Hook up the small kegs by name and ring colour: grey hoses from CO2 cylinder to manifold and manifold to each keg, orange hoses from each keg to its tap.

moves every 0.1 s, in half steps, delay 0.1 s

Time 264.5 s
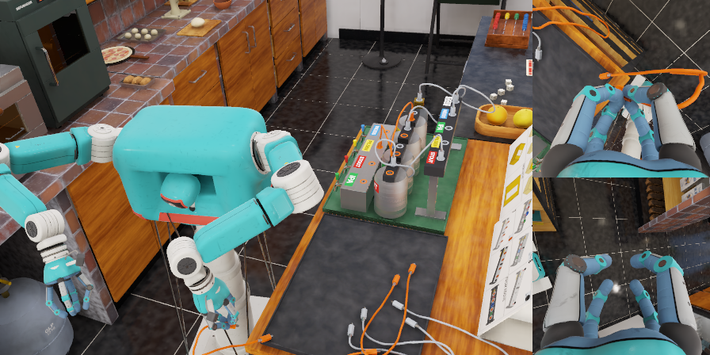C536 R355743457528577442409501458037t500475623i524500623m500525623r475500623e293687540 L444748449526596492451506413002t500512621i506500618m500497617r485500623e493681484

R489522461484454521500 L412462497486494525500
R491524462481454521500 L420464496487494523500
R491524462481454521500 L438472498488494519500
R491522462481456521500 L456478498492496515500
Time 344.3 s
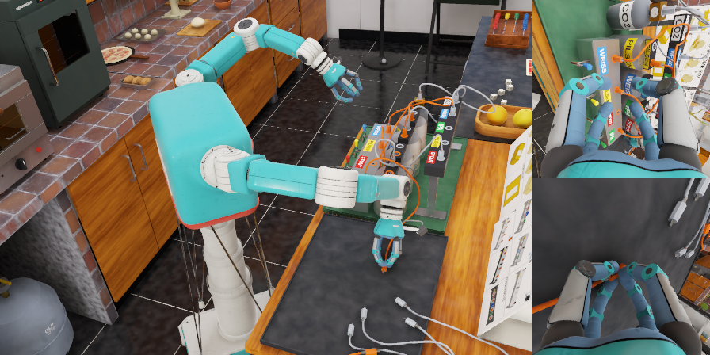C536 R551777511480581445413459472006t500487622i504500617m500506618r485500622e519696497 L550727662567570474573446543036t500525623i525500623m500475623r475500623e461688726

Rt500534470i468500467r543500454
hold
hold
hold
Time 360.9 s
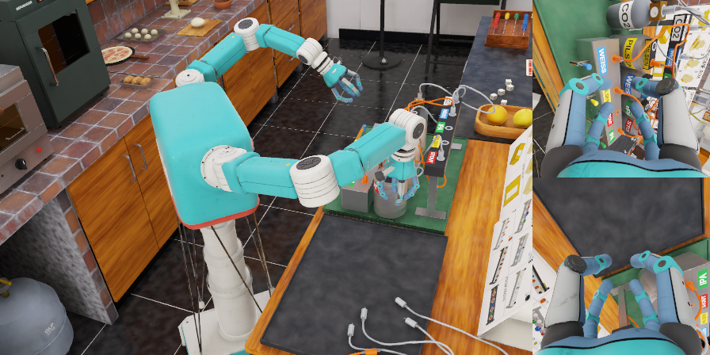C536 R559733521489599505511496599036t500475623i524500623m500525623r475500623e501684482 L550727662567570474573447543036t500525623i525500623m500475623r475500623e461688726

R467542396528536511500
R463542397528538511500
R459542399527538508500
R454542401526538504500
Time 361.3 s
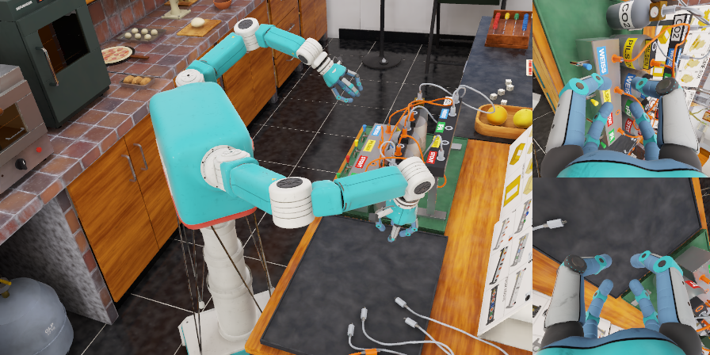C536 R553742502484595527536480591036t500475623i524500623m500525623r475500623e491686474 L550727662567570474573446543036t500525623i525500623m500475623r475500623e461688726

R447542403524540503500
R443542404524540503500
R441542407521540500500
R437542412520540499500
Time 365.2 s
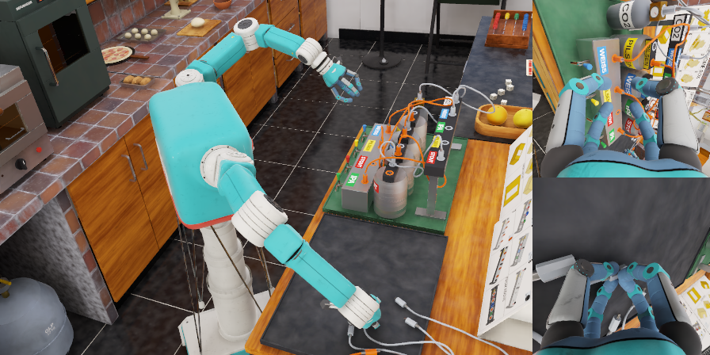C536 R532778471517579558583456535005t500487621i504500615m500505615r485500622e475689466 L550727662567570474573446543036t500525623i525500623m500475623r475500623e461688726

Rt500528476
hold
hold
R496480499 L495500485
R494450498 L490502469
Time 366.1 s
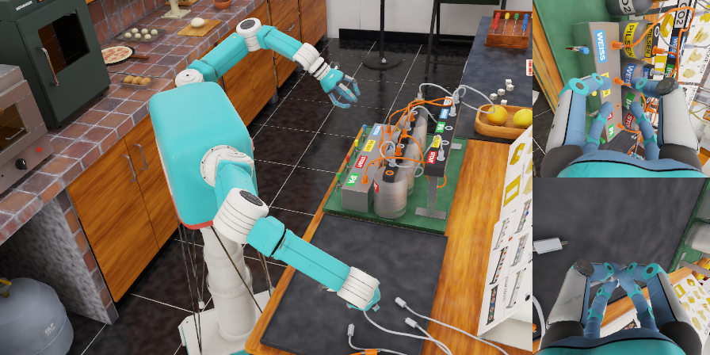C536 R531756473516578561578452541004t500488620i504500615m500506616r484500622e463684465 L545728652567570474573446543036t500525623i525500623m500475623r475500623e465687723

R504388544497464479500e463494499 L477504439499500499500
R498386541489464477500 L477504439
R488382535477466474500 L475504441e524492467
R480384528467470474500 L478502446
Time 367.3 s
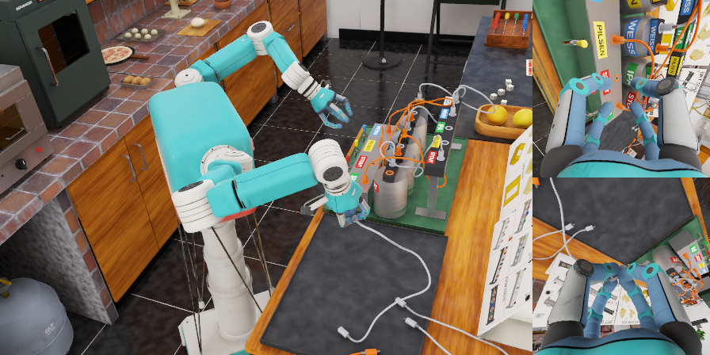C536 R526708485525593527538465586005t500488620i504500615m500506616r484500622e443678468 L536731628567570474573446543036t500525623i525500623m500475623r475500623e474686710

L497498500
Rt500517488r534501471
hold
hold
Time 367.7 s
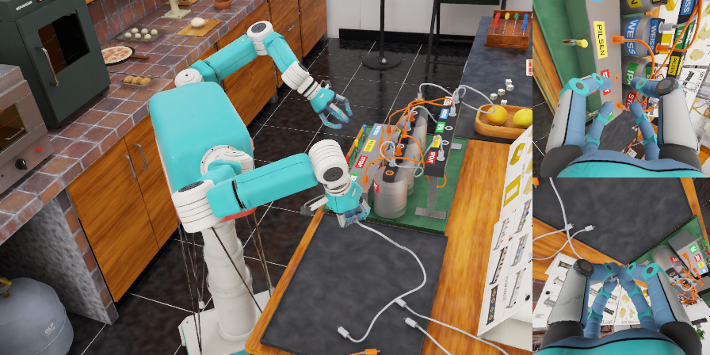C536 R526708485525593527538465585005t500487620i504500615m500506616r484500622e443678468 L536731628567570474573446543036t500525623i525500623m500475623r475500623e474686710

R500498503
R500498503501498499500 B500500498
R501496501 L500498497 B500500496
R501496501t500517489r534501471 L500498494500502500500 B500500494
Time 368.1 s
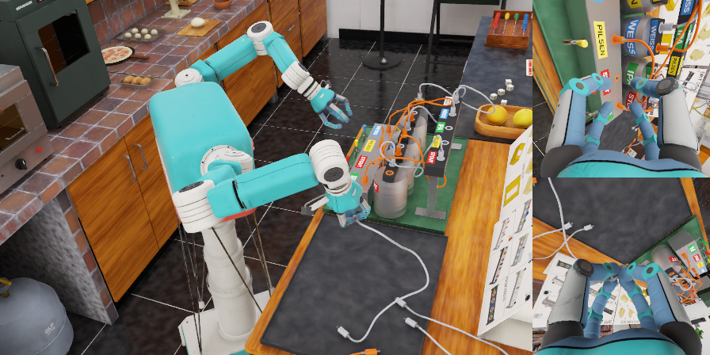C536 R526708486525593528537464586005t500487620i504500615m500506616r484500622e443678468 L536731628567570474573446543036t500525623i525500623m500475623r475500623e474686710

R501498501r534501470 L501498493 B500500492
R500498503r534501470 L499496492500502500500 B500500491
R503498505500498500500r534501470 L497496492 B500499490
R509498508500496500500r534501470 L498496493 B500499489
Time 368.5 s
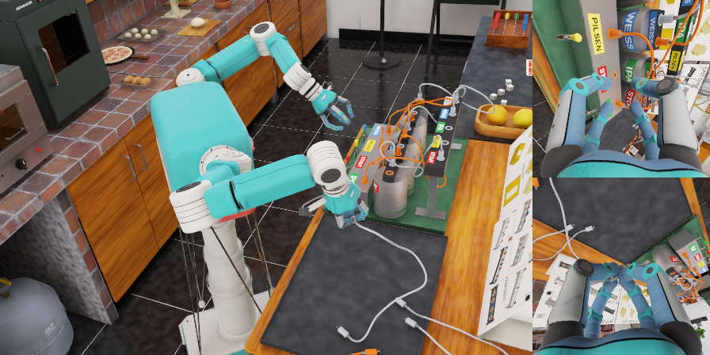C536 R524708485525593528539464585005t500487620i504500615m500506616r484500622e441678468 L537731624566570472574446540036t500525623i525500623m500475623r475500623e478686708

R513498509r534501470 L500498494 B500499488
R513498512499496499500r534502470 L500496494500502500500 B500498487
R515496513r534502470 L500496494 B500498486
R518496513500496500500r534502470 L500496494 B500497485
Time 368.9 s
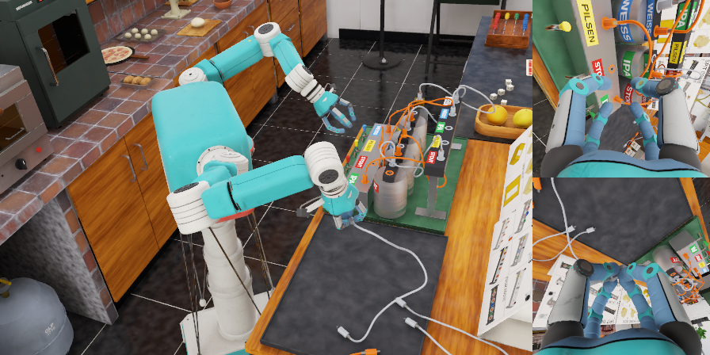C536 R524708484526593527539465585005t500487620i504500615m500506616r484500622e440678467 L538731620564570469576447537036t500525623i525500623m500475623r475500623e481686706

R521498516500494500500r535502469 L498498493 B500497484
R522498517500494500500r535502469 L498498493 B500496483
R521498519500494500500r535502469 L500498494 B500495483
R522498520500494500500r535502469 L500496494500502500500 B500495482
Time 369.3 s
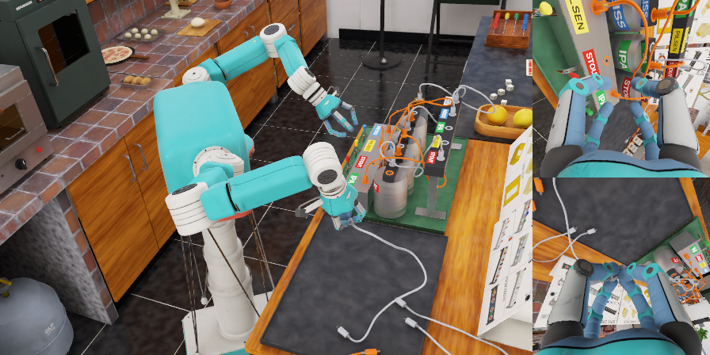C536 R523708483525593527540465585005t500487620i504500615m500506616r484500622e440678466 L539731613563570466578447533036t500525623i525500623m500475623r475500623e487687702

R527498521501494499500r535502469 L498496493 B500494481
R530498521501492499500r535502469 L498498493 B500493481
R530496524500492500500r535502469 L500498494 B499492481
R530496524500492500500r535502469 L500498494 B499492480
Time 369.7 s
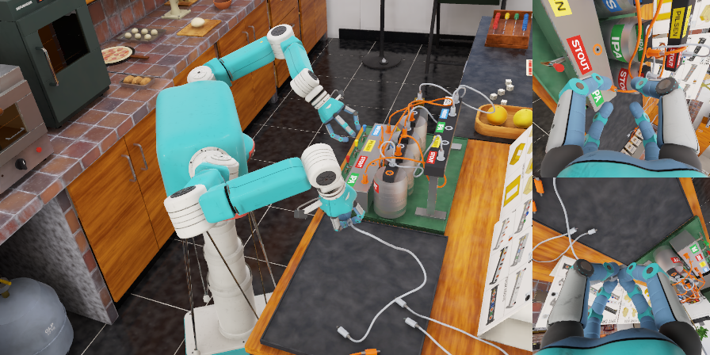C536 R523708483526593527540464584005t500487620i504500615m500506616r484500622e440679465 L540731606560570461580447527036t500525623i525500623m500475623r475500623e493687697

R528498525500492500500t499516490r535502469 L497496495 B499491477
R530498524500492500500t499516490r535502469 L497496492499502499500 B498490478
R536498526500492500500t499516490r535502469 L500498494 B498489478
R534496528499492499500r535502468 L498498496 B498488475
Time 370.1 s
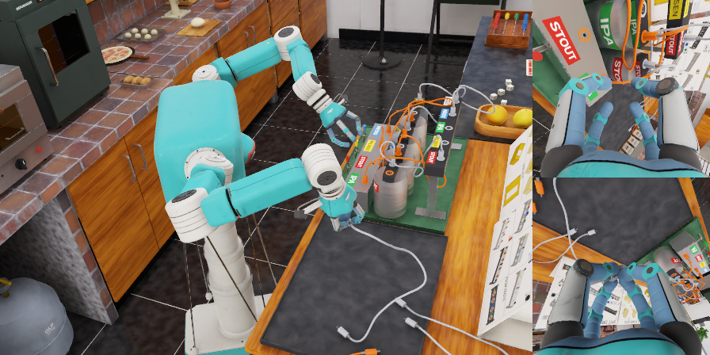C536 R522708483525593527541465584005t500487620i504500615m500506616r484500622e440681463 L540731597557570456582446521036t500525623i525500623m500475623r475500623e500687692

R533496526500492497500r535502468 L498496493 B498487477
R536498529501490499500r535502468 L500498494 B498486476
R536498529500490500500r535502468 L497498495 B498486476
R540498530500490500500r535502468 L498498496 B498485477
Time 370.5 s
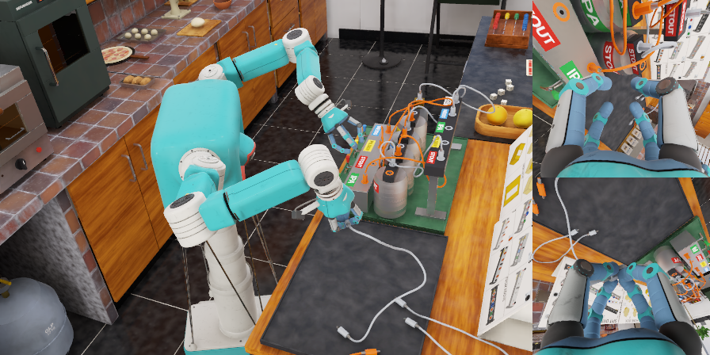C536 R521708482526593527541464584005t500487620i504500615m500506616r484500622e439682463 L539731589554570453583446516036t500525623i525500623m500475623r475500623e506687687

R542496532500490500500r535502468 L498496496 B498484476
R537496530500490500500r535502468 L498496496 B498483477
R537498530500490500500r535502468 L498498496 B497482477
R537498530500490500500r535502468 L498498496 B497481477
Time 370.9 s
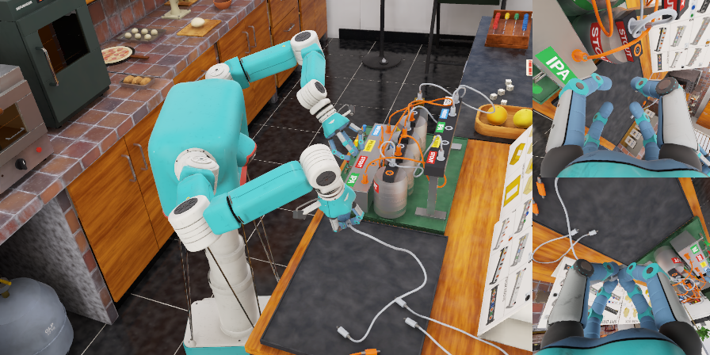C536 R522708482526593527541465584005t500487621i504500615m500506616r484500622e441685462 L538731580550570449584447510036t500525623i525500623m500475623r475500623e512687681

R537498530499492499500r535502468 L497496495 B497480474
R534496528500492497500r535502468 L495496493 B497479476
R537498530501490499500t499516490r535502468e545500510 L498498496 B497477477
R537496530500490500500t499516490r535502468 L497498497e498494496 B497477476
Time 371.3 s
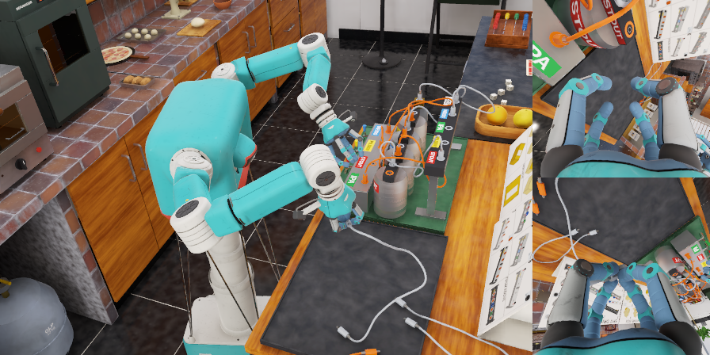C536 R522709482526593527541464584005t500487621i504500616m500506616r484500622e442687463 L536731571546570445584447503036t500525623i525500623m500475623r475500623e518687674

R537496530500490500500t499516490r535502468 L497496497 B497475478
R537498530500490500500t499516490r535502468 B496474479
R536498529499492499500t499516490r535503468 L499498499 B496473480
R533496529499492499500t499516490r535503468 L497498497 B496473476
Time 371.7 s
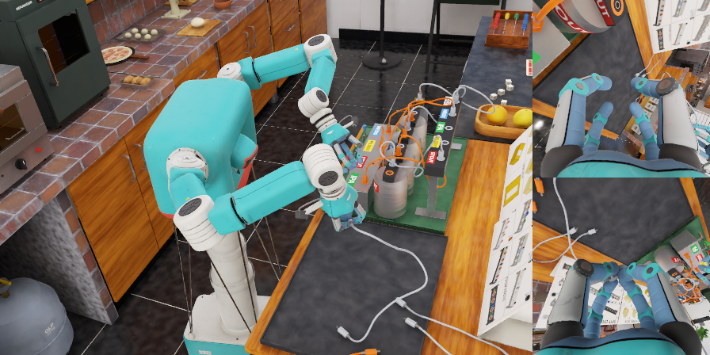C536 R523709483526593526541465584006t500487621i504500616m500506616r484500622e443687466 L534731563542570442584446497036t500525623i525500623m500475623r475500623e524686666

R528496522501492499500t499516490r535503468 L494498492 B496472478
R533498526500490500500t499516490r535503468 L498498496 B496470481
R531496528500492500500t499516490r535503468 L499496501 B496470479
R530496527500492500500t499516490r535503468 L497496500500498500500 B496468482
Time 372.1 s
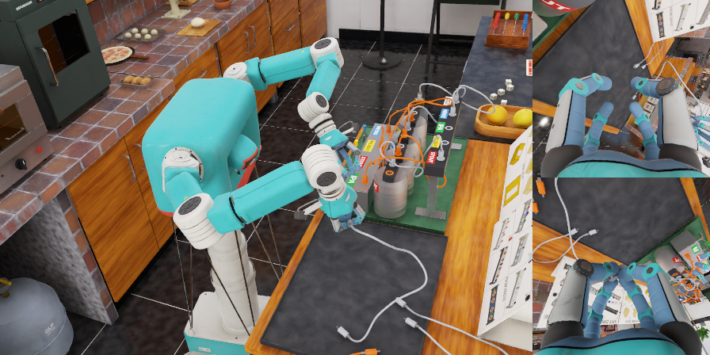C536 R522708482526593527541464584006t500487621i504500616m500506616r485500622e442688468 L531731555538570439584446491036t500525623i525500623m500475623r475500623e528686658

R531498525500492500500t499516490r535503468 L497496500 B496467483
R530498524500492500500t499516490r535503468 B496467484
R527498524499492499500t499516490r535503468 B496466485
R524496524499494499500t499516490r535503468 L497498500 B495465484
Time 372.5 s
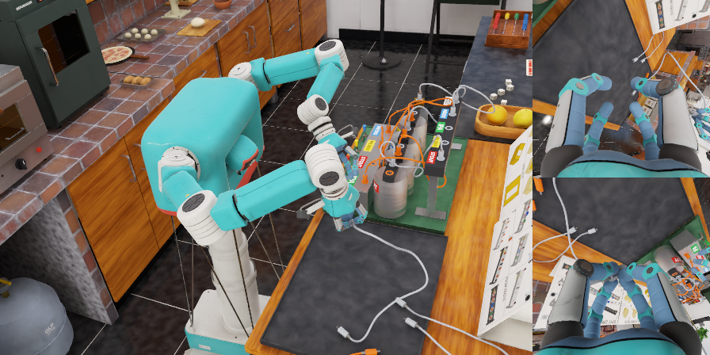C536 R524709483525593527540465585006t500487621i504500616m500506616r485500622e444688471 L529731551535570438584447488036t500525623i525500623m500475623r475500623e531686654

R521496519501494499500t499516490r535503468 L497498497 B495464484
R515496516t499516490r535503468 L496496496 B496464480
R510496509500496500500t499516490r535503468 L495498493 B497463482
R519498514500494500500t499516490r535503468 L499498499 B497462491
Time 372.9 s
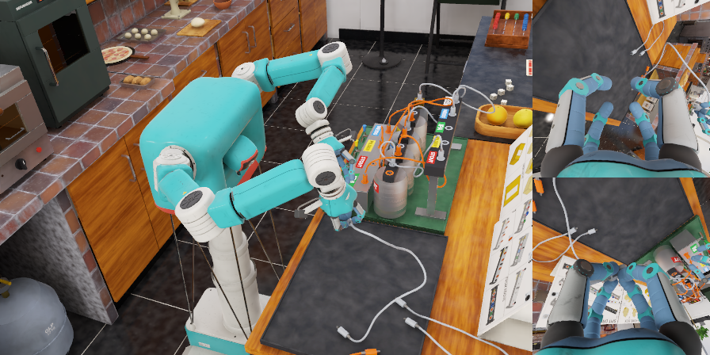C536 R522708482526593527541464584006t500487621i504500616m500506616r485500622e443688472 L526731546532570436583446484036t500525623i525500623m500475623r475500623e533686649

R530498527500492500500t499516490r535503468 L505498510500496500500 B497461494
R524494524499494499500t499516490r535503468 L503496511 B497461490
R510496509t499516490r535503468 L497496500 B497461489
R502498504500498500500t499516490r535503468 B498461489
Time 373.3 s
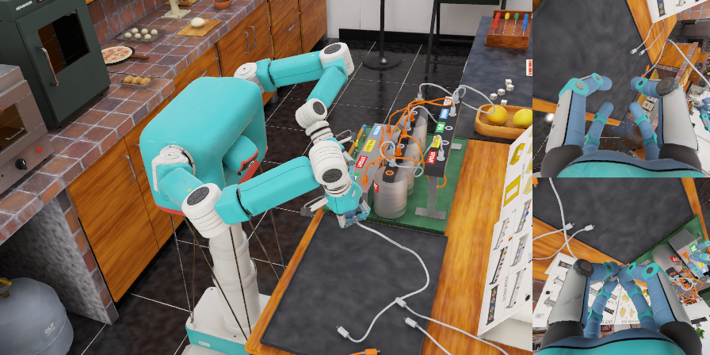C536 R525708484525593527538465585006t500487621i504500616m500506616r485500622e446688475 L525731545532570436583447484036t500525623i525500623m500475623r475500623e534686647

R502496507t499516490r535503468 B499460490
R509496508500498500500t499516490r535503468 L500498503 B499459498
R519500514500496500500t499516490r535503468 L505498510500498500500 B499459503
R515498516500496500500t499516490r535503468 L505498512
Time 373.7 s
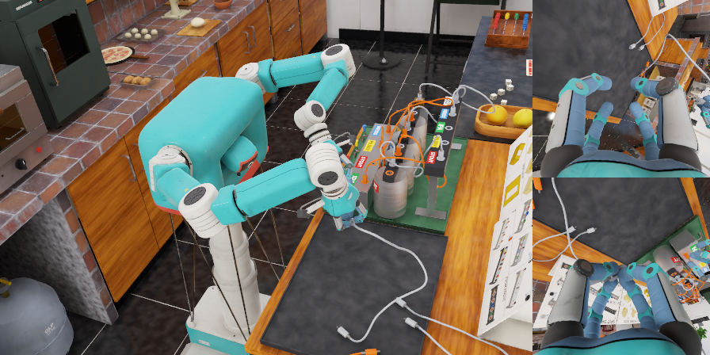C536 R525709484525593527539464585006t500487621i504500616m500506616r485500622e444688476 L525731543531570436583447482036t500525623i525500623m500475623r475500623e535686644

Rt499516490r535503468 L500496506
Rt499516490r535503468
Rt499516490r535503468
R497496500t499516490r535503468
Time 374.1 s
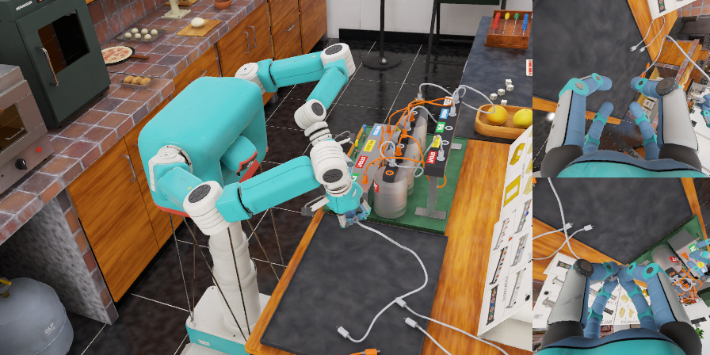C536 R526709485525593528538464585006t500487621i504500616m500506616r485500622e447688478 L525731544532570436583447483036t500525623i525500623m500475623r475500623e535687646

Rt499516490r535503468
Rt499516490r535503468
Rt499516490r535503468
Rt499516490r535503468
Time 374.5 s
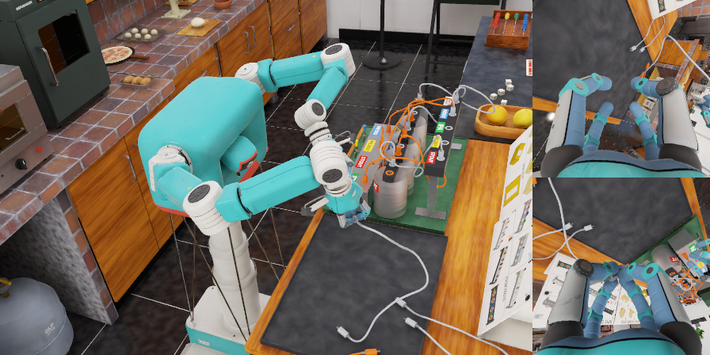C536 R526708485525593528538464585006t500487621i504500616m500506616r485500622e447687478 L525731544531570436583447483036t500525623i525500623m500475623r475500623e535687646

Rt499516490r535503467
Rt499516490r535503467
Rt499516490r535503468 B500500500
Rt499516490r535503468
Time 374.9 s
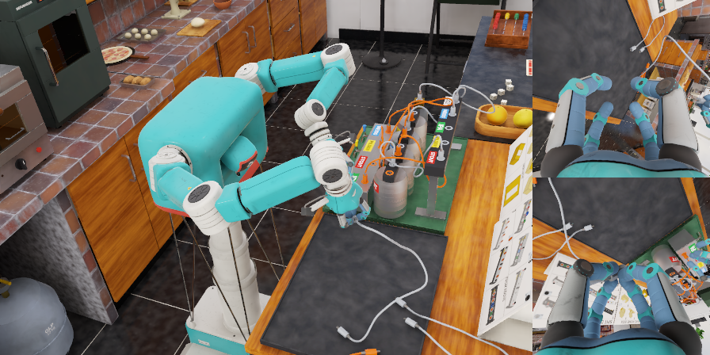C536 R526708485525593528538464585006t500486621i504500616m500506616r485500621e447687478 L525731544532570436583447483036t500525623i525500623m500475623r475500623e535687646

Rt499516490r535503468
Rt499516490r535503468
Rt499516490r535503468
Rt499516490r535503468
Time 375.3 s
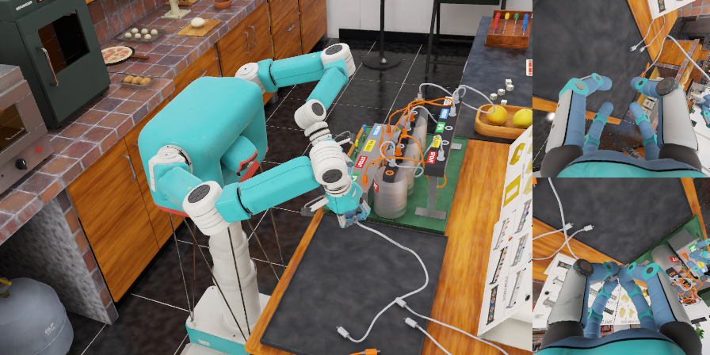C536 R526708485525593528538464585006t500486621i504500616m500506616r485500621e447688477 L525731544531570436583447482036t500525623i525500623m500475623r475500623e535687646

Rt499516490r535503468
Rt499516490r535503468
Rt499516490r534503468
Rt499516490r534503468
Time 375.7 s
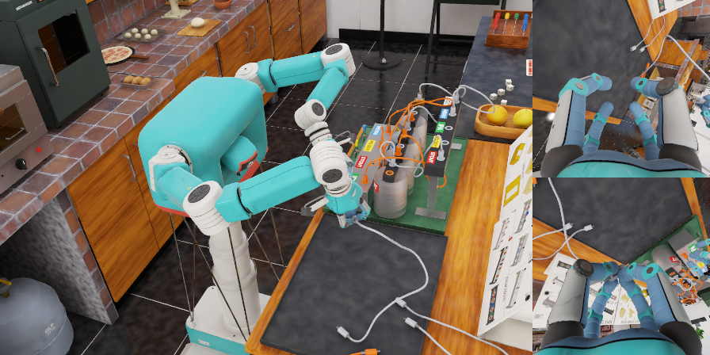C536 R526708485525593528538464585006t500486621i504500616m500506616r485500621e447687478 L525731544531570436583447482036t500525623i525500623m500475623r475500623e535687646

R492492515494494492500t499516490r534503468 L499498504500502500500
R484484534486484485500t499517490r534503468 L499498507500506500500
R473476551479476479500t499517490r534503468 L496498510500508500500
R468472563473470473500t499517490r534503468 L498498511501508501500
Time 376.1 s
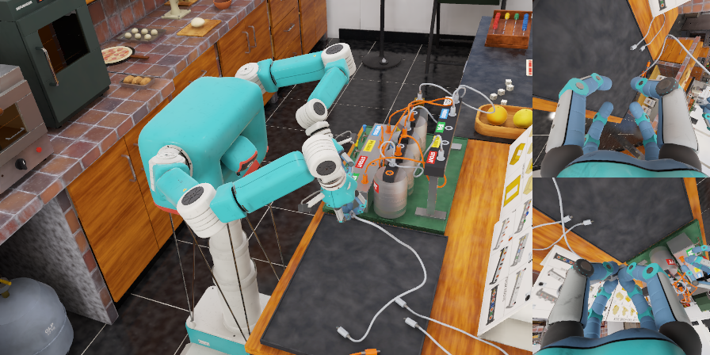C536 R523706492532592522525470592007t500486621i504500616m500506616r485500621e441687475 L525731545529570435582447479036t500525623i525500623m500475623r475500623e536687648

R464474567470468471500t499517489r534503469 L499498510501508501500
R465472570467466471500t499518489r534503469 L501498511500510500500
R466472571464466474500t499518489r534502469 L499500513500510500500
R466470571462468477500t499518489r534502469 L500500516501510501500
